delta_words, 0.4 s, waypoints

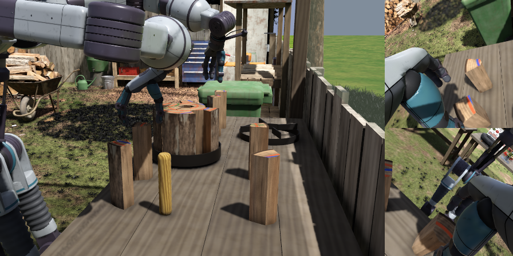R -162 293 1222, 0 100 -1, -99 0 -11, 83, tips 21 5 153, 30 108 155, 6 108 154. L 96 227 1715, 0 100 0, 36 0 -93, 85, tips 21 -5 154, 30 -111 155, 6 -111 154. Base. Camera 1344, 0 26 97, 100 1 0

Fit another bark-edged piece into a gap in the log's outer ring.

R down 18 tipaway 0 close 13t500506500i500492500m500492500 L right 0 close 1t500500500i500500500m500500500 B500500500
